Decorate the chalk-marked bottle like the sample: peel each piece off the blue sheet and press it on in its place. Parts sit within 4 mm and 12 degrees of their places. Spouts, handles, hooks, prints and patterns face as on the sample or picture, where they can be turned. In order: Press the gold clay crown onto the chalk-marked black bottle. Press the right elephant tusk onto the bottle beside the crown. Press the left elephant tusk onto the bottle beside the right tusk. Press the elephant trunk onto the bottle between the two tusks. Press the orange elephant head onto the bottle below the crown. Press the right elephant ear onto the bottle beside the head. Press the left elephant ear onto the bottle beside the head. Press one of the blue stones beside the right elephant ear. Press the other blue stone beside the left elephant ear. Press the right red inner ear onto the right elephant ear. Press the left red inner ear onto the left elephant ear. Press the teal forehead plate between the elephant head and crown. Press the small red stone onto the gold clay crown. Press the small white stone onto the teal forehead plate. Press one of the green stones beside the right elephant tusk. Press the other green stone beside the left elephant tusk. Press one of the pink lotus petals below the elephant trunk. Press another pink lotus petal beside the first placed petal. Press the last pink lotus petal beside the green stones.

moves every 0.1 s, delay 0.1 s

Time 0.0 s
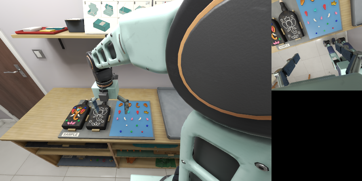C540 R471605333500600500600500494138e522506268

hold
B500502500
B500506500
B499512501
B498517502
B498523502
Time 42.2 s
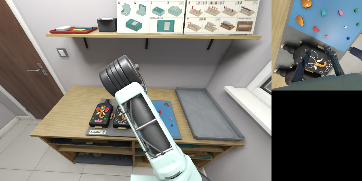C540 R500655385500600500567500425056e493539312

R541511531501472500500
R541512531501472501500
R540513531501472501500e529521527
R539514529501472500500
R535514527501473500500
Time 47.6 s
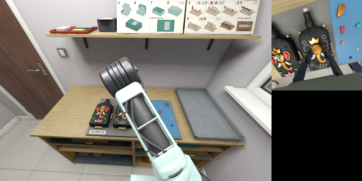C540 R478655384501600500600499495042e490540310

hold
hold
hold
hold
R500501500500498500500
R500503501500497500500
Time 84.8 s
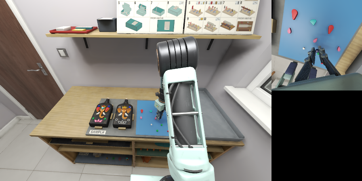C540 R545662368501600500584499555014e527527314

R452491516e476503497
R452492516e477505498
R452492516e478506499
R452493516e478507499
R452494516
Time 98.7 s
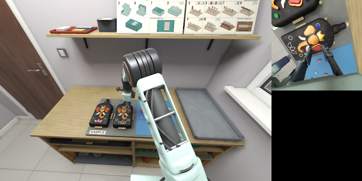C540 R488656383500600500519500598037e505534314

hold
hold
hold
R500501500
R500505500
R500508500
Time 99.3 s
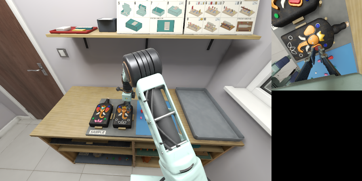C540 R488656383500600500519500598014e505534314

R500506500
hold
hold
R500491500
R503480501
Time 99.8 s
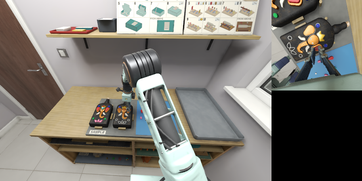C540 R488657383500600500519500598014e505534315

R517481506500499500500
R532494511500498500536
R540508514500497500500
R542516514500496500500
R539524513500495500500
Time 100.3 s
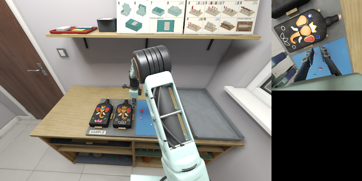C540 R502653387500600500515500599033e511532316

R533529511500495500500e512517518
R522529508500496500500
R512524504500497500500
R505515501501498500500
R502508500501499499500
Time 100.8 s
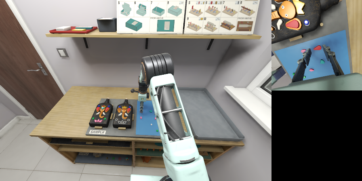C540 R515667392500600499507501600050e518540325

R500503500
hold
hold
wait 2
R500504500
R501508501
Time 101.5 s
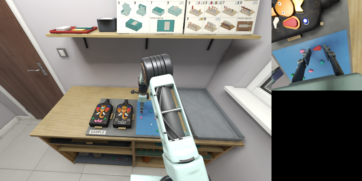C540 R515668392500600500507500600050e518541326

R501510501
R500510500
R500507500
R500505501
hold
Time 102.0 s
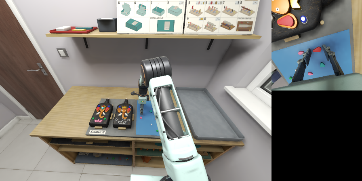C540 R515673392500600500507500600050e518544327

hold
R500500499500499501497
R500499499500499501492
R499499500500500500495
R499499500
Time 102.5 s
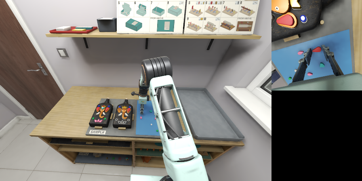C540 R515673392500600500506500600042e518544328

hold
hold
R500500500500500500489
hold
hold
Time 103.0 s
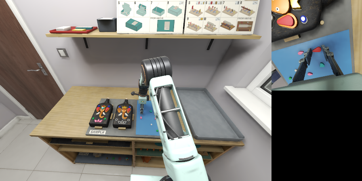C540 R515673392500600500506500600040e518544327

hold
hold
R500500500500500500494
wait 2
R500495500
R500490500500499500500
R498481500500497500500
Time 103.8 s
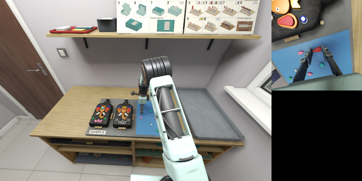C540 R515672392500600500506500600037e518543327

R494474499499497500500
R486470497499497500500
R477469496500497500500
R470473495500497500500
R465478494500496500500e483492488
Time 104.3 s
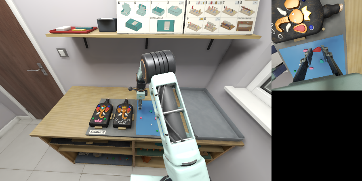C540 R509658391500600500501500600037e517536321

R462485493499496500500
R459490493500497500500
R459495493500497500500
R459498493500497500500
R459502493500497500500
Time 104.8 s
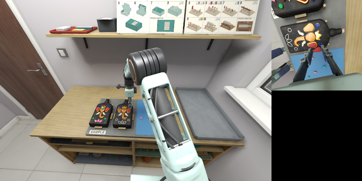C540 R488650388500600500495500600037e508534316

R460505493500497500500
R466507493500497501500
R475508495500498501500
R486507497
R494505500500499500500
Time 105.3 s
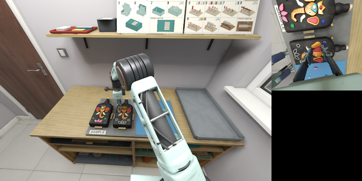C540 R469653384500600500490500599037e499538315

R498502500
R500501500
hold
hold
hold
R500502500
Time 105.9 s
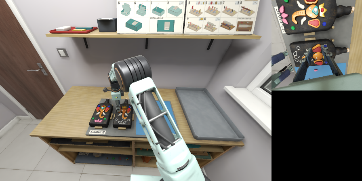C540 R468654384500600500489500599037e499539316

R501504500
R501506500
R501508500
R500506500
R500504500
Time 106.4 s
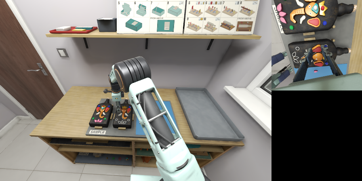C540 R468657384500600500489500599037e498540317

hold
hold
R500501500500500500510
R500501500500500500505
hold
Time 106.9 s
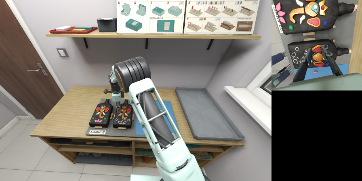C540 R468658384500600500489500599042e498541317

hold
R500499500
R500495500
R500491500500500500472
R500493500
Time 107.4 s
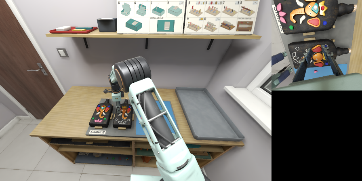C540 R468657384500600500489500599040e498540317

hold
hold
R500501500
R500504500
R500508500
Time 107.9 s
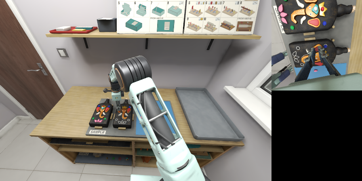C540 R468656384500600500489500599014e499540316

R500507500
hold
hold
R500491500e499496495
R503479500e502490492
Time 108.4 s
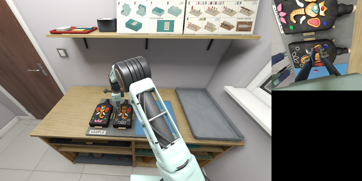C540 R468656384500600500489500599014e498540317

R515476502500499500500
R532485503500498500521
R543497505500496500500
R549505505500495500500
R552510506500494500500
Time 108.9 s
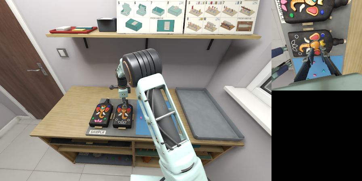C540 R483649385500600500484500599030e505534314

R552512506500494500500
R551514505500494500500
R550515505500494500500e521503509
R550517505500494500500e521505510
R549518505500494500500e523506511
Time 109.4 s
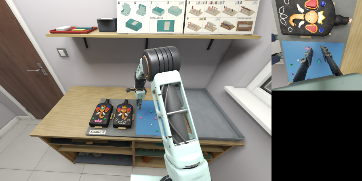C540 R511656388500600500473500596035e519533319

R547518505500495500500
R544518505500495499500
R533516504501495499500
R523512503501496500500
R513509501
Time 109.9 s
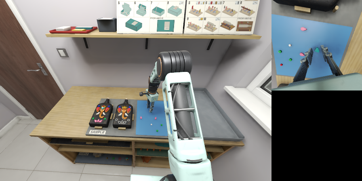C540 R532665390500600500464500593035e531538325

R506506501500499500500
hold
hold
hold
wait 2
R501504500
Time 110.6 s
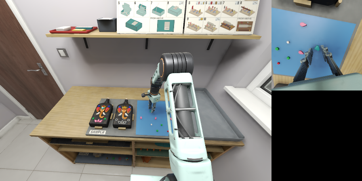C540 R536668391500600500462500593035e533539326

R501509500
R500511500
R500509500
R500507500
R500505500
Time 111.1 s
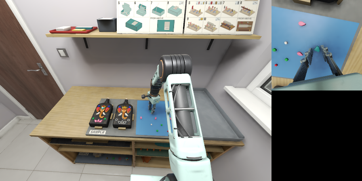C540 R536672391500600500462500593035e534541328

hold
hold
R500501500500499500496
R500500500500499500492
R500499500
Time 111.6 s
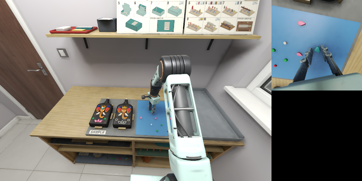C540 R536673391500600500462500592032e534542329

R500499500500500500489
hold
hold
hold
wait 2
R499496500500502500500
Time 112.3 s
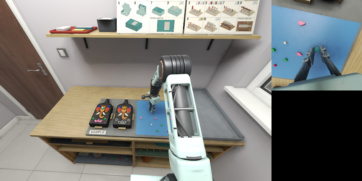C540 R536673391500600500461500592022e534542328

R498490500500504500500
R492484499500505500500
R483480498500506500500
R471478497500507500500
R463479497500508499500
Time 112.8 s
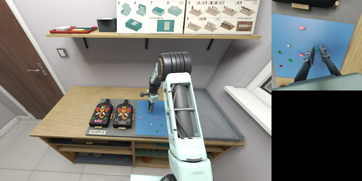C540 R532667390500600500468500595022e531538325

R459481496499508499500e473492489
R456482496499508500500e474494489
R457485496499508500500e477496490
R456486497500508500500e478497491
R455488496500508500500e478498492
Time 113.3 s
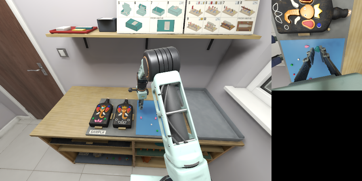C540 R510656389500600500483500599022e518534319

R454490496500508501500e478501493
R454493496500508501500
R456497496500508500500
R464502497500507500500
R474506497500505500500
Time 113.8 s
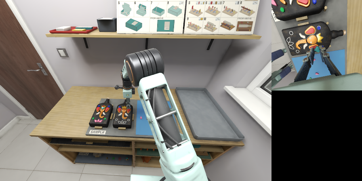C540 R485651387500600500499500600022e506535316

R487507498500503501500
R495505500
R499504500
hold
hold
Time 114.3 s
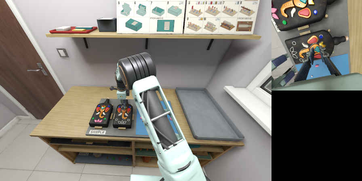C540 R478654386500600500504500600022e502537316

hold
hold
R501501500500501500500
R501503499500502500500
R501506499
R500508500
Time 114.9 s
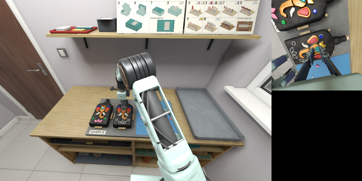C540 R478655386500600500506500600022e502537316

R500507500
R500504500
hold
hold
R500501500500500500510
R500501500500500500505
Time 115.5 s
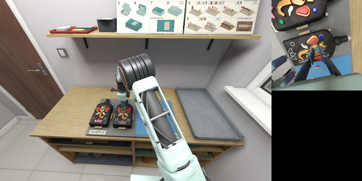C540 R478657386500600500506500600022e501538317

hold
hold
R500497500
R500493500
R500492500500500500473
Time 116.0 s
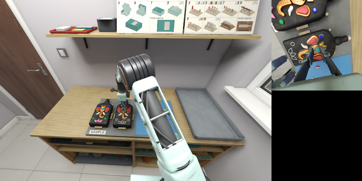C540 R478657385500600500506500600027e501538317

R500495500
hold
hold
hold
hold
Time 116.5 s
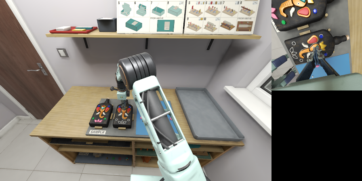C540 R478655385500600500506500600000e502537316

R500503500
R500508500
R500509500
hold
hold
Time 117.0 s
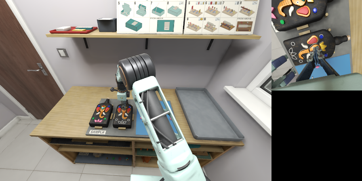C540 R478657386500600501506499600000e501538317

R500491500
R503479499499501500500
R516481493500505500500
R532493485500510500524e509482487
R541502481500516500500e511482487
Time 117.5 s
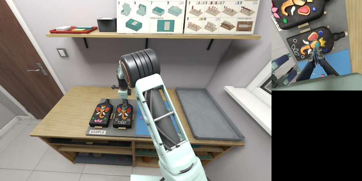C540 R483651383500600500511500599000e504534314

R545505479500521499500
R548507478499524499500
R546508478499524500500
R546508478500525500500
R546508478500525499500
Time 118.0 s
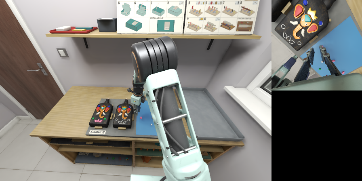C540 R508654371499600500550500586024e511525308

R547508478499525499500
R547509479499525500500
R546510479499525500500e511497500
R546510478499525499500
R545511478500525499500
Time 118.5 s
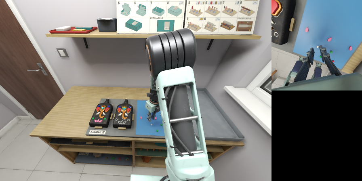C540 R533659359499600500585500553024e519521306

R547511479500525499500
R545512480499525500500
R540512481499524500500
R533511484500521499500
R523509489500516499500
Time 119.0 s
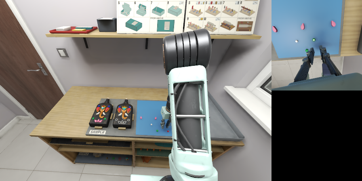C540 R555665349499600500599501513024e529522309

R513507494500510499500
R506505497500505500500
R502503499500502500500
hold
hold
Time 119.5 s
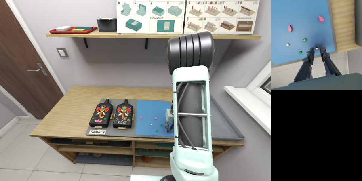C540 R562669346500600500600500495024e533524311

hold
hold
R500504500
R500508501
R500510501
R500509500
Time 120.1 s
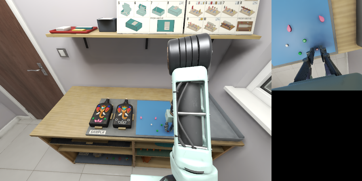C540 R562671346500600500600500495024e533525313

R500507500
R500505500
hold
R500502500
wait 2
R500501500500500500497
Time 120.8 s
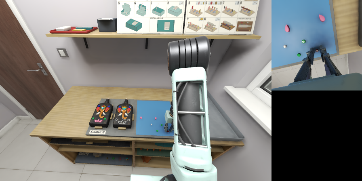C540 R562673346500600500600500495024e534527315

R500500500500500500493
hold
R500499499500500501491
hold
R500500500
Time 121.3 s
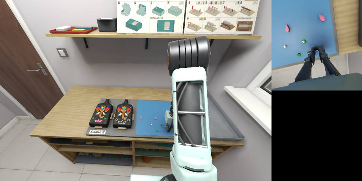C540 R562673346500600500600500495012e534526315

hold
hold
hold
R499496500
R497491501
R490488506e483496494
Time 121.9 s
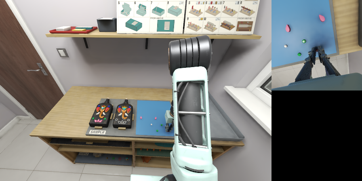C540 R562672346500600500600500496011e534526314

R481487511e476497494
R470486517e472497493
R462485521e472498492
R458486523e472499492
R458487523e474501494
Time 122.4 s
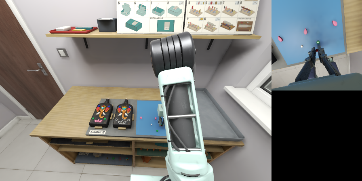C540 R547664354500600500600500495011e522524310

R458488523500500500500e476503495
R458489523
R458490523
R458490523
R458491523
